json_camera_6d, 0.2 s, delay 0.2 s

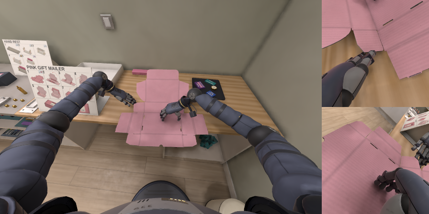R 62 78 679, -1 65 76, -100 -2 0, 84, tips 16 -3 124, 21 96 125, 5 94 125, -12 97 121, -28 97 106. L -282 -13 749, -25 68 69, -95 -4 -31, 31, tips 56 -104 74, 27 -146 94, 4 -153 102, -17 -145 97, -40 -123 85. Base. Head 0 49. Camera 1376, 0 -66 -75
{"right": {"position": [0.062, 0.078, 0.679], "rotation": [-0.014, 0.756, -0.655, -1.000, -0.018, 0.000], "gripper": 0.084, "thumb": [0.016, -0.003, 0.124], "index": [0.021, 0.096, 0.125], "middle": [0.005, 0.094, 0.125], "ring": [-0.012, 0.097, 0.121], "little": [-0.028, 0.097, 0.106]}, "left": {"position": [-0.282, -0.013, 0.749], "rotation": [0.179, 0.733, -0.656, -0.951, -0.044, -0.307], "gripper": 0.031, "thumb": [0.056, -0.104, 0.074], "index": [0.027, -0.146, 0.094], "middle": [0.004, -0.153, 0.102], "ring": [-0.017, -0.145, 0.097], "little": [-0.040, -0.123, 0.085]}, "base": [0.000, 0.000, 0.000], "head": [-0.001, 0.849]}

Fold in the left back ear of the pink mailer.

{"right": {"position": [0.066, 0.087, 0.689], "rotation": [-0.016, 0.749, -0.663, -1.000, -0.014, 0.009], "gripper": 0.084, "thumb": [0.014, -0.002, 0.125], "index": [0.021, 0.096, 0.125], "middle": [0.003, 0.098, 0.125], "ring": [-0.012, 0.097, 0.121], "little": [-0.028, 0.097, 0.106]}, "left": {"position": [-0.280, -0.013, 0.754], "rotation": [0.176, 0.737, -0.653, -0.951, -0.045, -0.307], "gripper": 0.031, "thumb": [0.056, -0.104, 0.074], "index": [0.027, -0.146, 0.094], "middle": [0.004, -0.154, 0.102], "ring": [-0.018, -0.144, 0.098], "little": [-0.040, -0.123, 0.084]}, "base": [0.000, 0.000, 0.000], "head": [-0.002, 0.849]}
